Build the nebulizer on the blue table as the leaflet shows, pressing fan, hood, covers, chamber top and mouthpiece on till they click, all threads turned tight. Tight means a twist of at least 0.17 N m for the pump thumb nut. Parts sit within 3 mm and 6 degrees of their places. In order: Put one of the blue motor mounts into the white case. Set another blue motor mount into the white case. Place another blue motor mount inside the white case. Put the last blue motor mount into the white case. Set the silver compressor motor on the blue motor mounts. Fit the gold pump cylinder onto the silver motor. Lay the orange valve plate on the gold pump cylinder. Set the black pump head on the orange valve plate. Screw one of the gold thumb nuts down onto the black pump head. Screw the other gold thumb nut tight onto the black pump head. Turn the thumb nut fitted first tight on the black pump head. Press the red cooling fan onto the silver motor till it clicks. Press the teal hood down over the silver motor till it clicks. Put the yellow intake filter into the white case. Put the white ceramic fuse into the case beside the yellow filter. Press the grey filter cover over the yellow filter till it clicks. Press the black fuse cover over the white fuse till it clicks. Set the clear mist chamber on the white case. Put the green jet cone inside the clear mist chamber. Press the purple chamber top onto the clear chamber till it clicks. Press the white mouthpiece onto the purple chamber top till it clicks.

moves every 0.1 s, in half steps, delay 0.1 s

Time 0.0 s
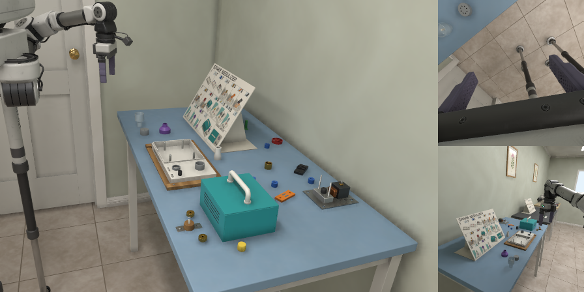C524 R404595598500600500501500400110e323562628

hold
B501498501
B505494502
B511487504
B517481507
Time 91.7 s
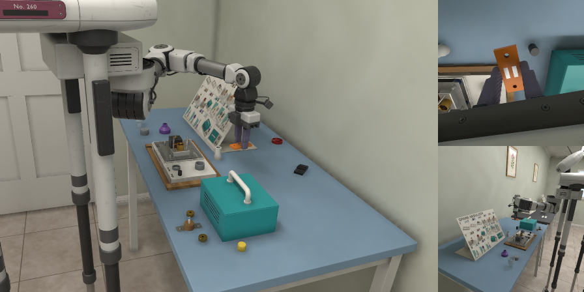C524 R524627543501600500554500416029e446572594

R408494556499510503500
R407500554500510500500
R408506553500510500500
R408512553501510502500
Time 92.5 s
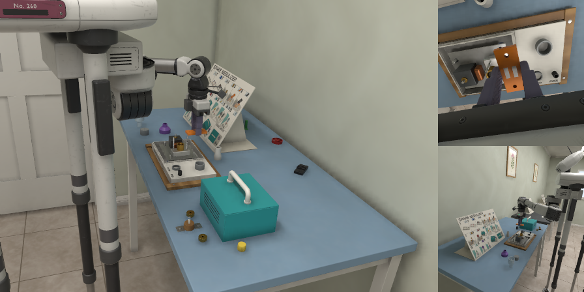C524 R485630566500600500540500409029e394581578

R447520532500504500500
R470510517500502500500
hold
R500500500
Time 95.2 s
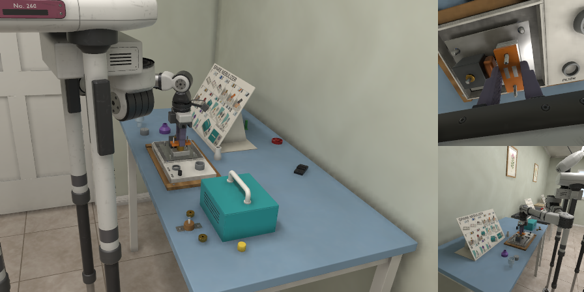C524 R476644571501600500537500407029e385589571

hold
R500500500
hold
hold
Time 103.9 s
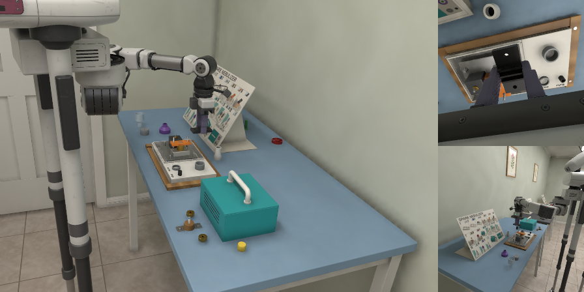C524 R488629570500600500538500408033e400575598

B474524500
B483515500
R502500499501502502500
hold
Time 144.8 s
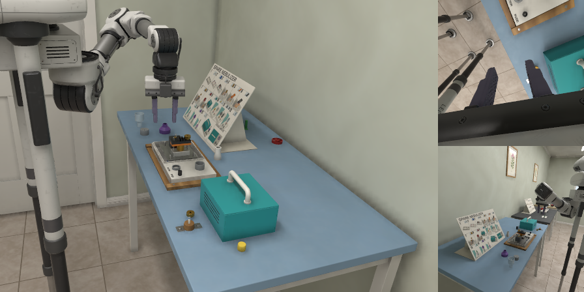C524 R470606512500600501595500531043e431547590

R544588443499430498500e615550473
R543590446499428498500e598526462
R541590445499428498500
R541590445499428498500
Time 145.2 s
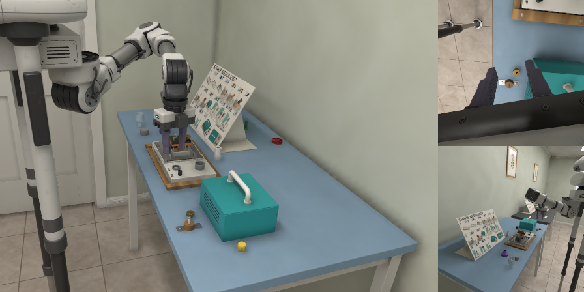C524 R479624500499600501567500574043e453553583

R543590446499428498500
R544590448499430498500
R541586450499432498500
R535574455499444498500
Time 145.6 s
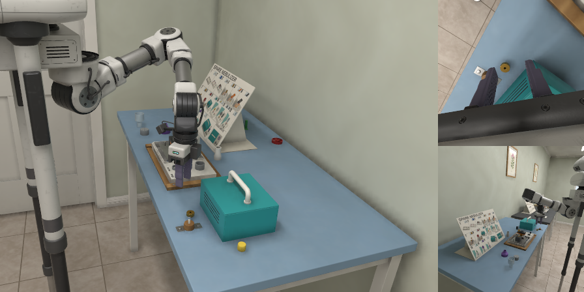C524 R487643489499600501522500598043e470558571

R527556467499460498500
R515532482499478498500
hold
R500502500
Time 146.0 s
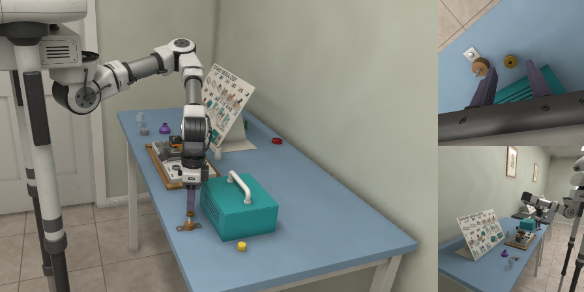C524 R492653483499600500497500600043e475562566

hold
R500504500
R500518500
R497534499
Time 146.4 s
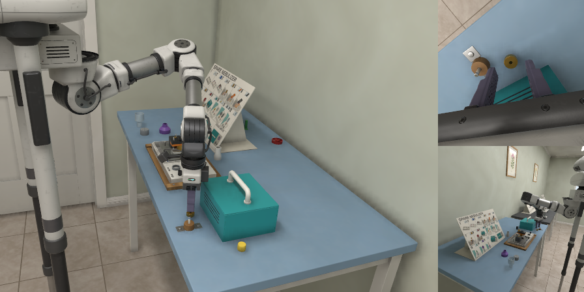C524 R492653483500600500497500600043e476563566

R497536499
R498530501
R500516500
R500506500
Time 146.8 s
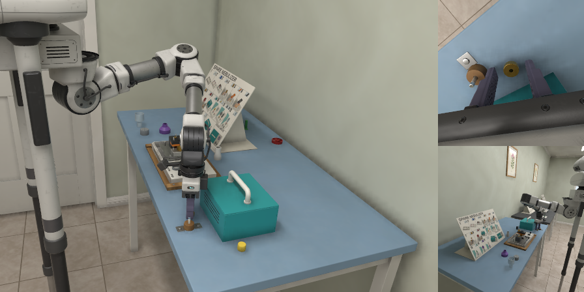C524 R491660483500600500497500600043e477566565

hold
R500500500500500500460
R500500500500500500460
R500500500500500500460
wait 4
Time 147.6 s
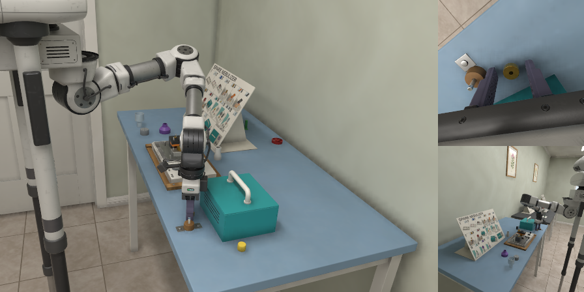C524 R491660483500600500497500600042e477567565

R500500500500500500465
hold
hold
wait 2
R500492500
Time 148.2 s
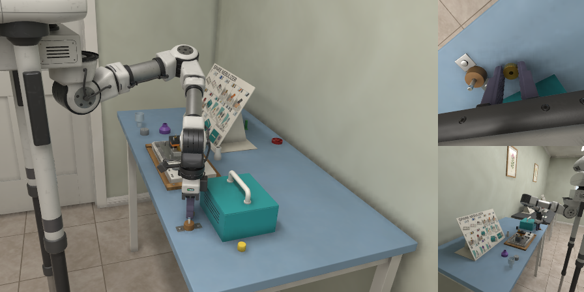C524 R491660483500600500497500600022e477567565

R500480504500496500500
R494458526500478500500
R486440549500456500500
R482430570500438500500
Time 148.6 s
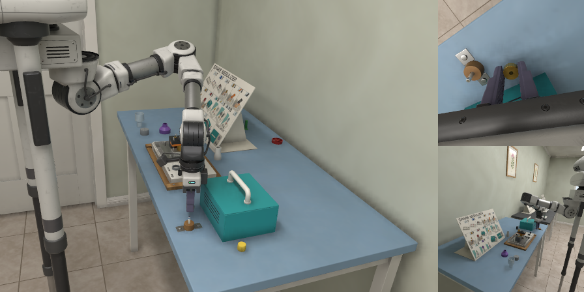C524 R490652488500600500481500598022e471561570

R480430580500428500500
R479434585500426500500e398478573
R478438588500426500500e392500574
R476446593500426500500e385492564
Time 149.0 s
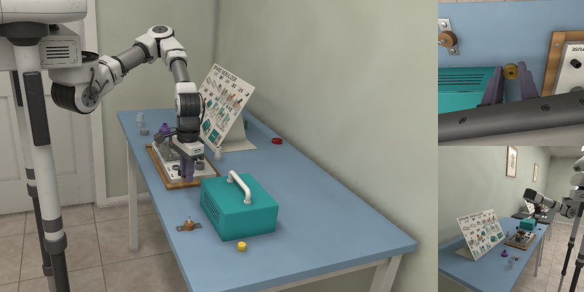C524 R486638506501600500434501575022e450555585

R476454596501424502500e383496556
R476464600499424503500e379514549
R473474604499426503500e376510537
R473484609500426500500e373496523
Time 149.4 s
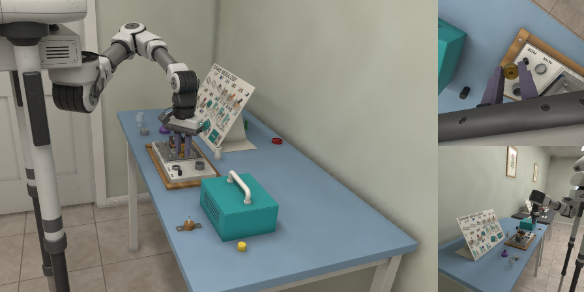C524 R480630527500600499404500529022e424556595

R472492607502426499500e381492512
R472496607502426499500
R473500609501426502500
R473504609501426502500
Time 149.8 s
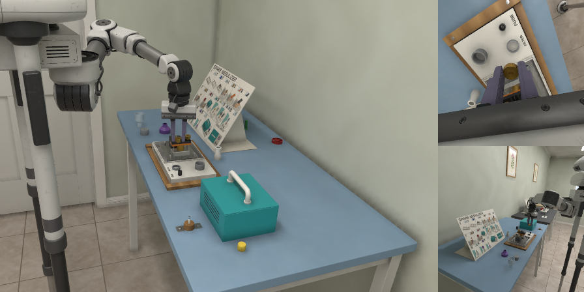C524 R474629549500600500403500475022e399554597

R475508603500428500500
R479516585500440500500
R484520562500456500500
R493516533503478501500
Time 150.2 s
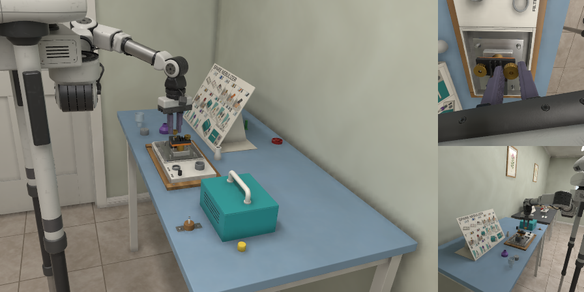C524 R470632567500600499423500436022e386554594

R499506510503492501500
hold
hold
R490492524
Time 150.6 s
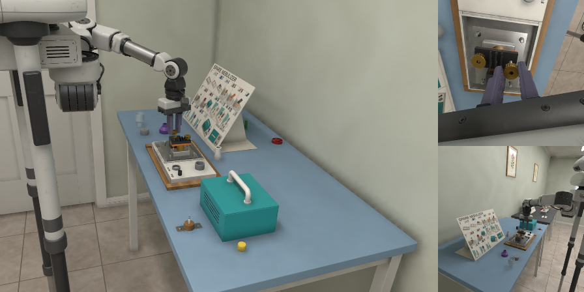C524 R469633569500600500426500433022e386554594

R480484550e456506490
R469480577
R463486589
R461504595
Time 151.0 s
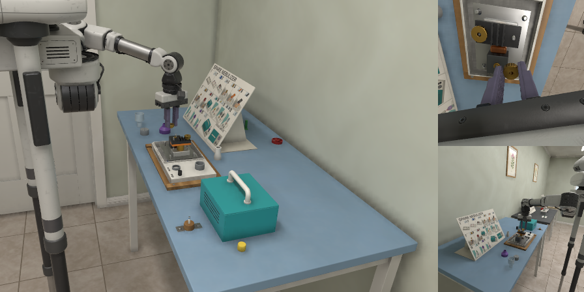C524 R464629583500600500425500433022e375555591

R462524592
R464546587
R469562579
R471576571
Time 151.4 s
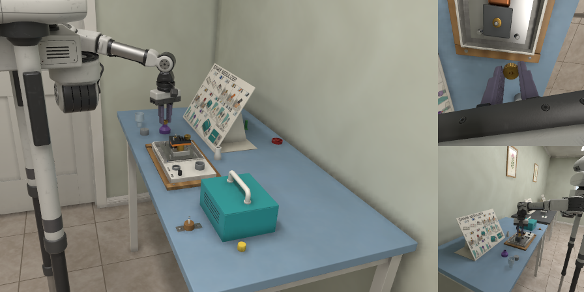C524 R456638601500600500425500433022e369561590

R476578564
R479568553e494544506
R485552538e496538505
R490528519
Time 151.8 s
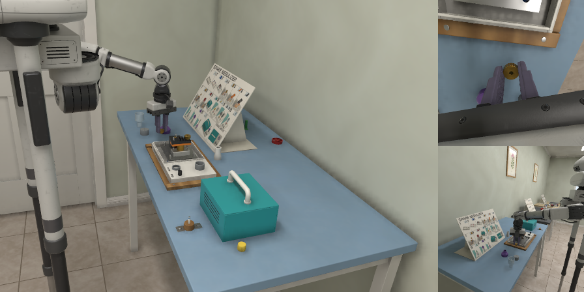C524 R452652612500600500425500433022e367570591

R497508506
hold
hold
R502514499
R502528499
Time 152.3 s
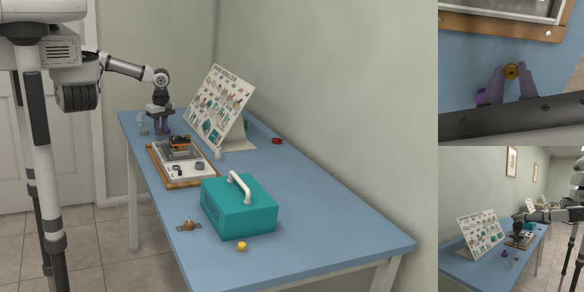C524 R451653613500600500425500433022e367571592

R500530500
R500522500
R500518500
R500514500
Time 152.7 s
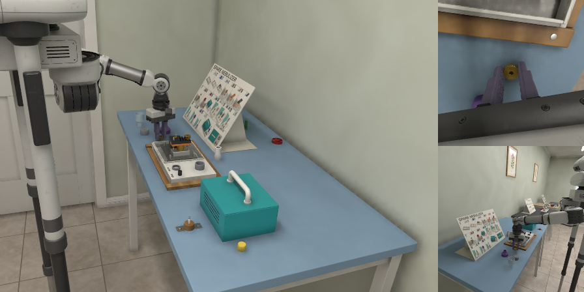C524 R451659613500600500425500433022e368574592

R500508500
R500502500500500500514
hold
hold
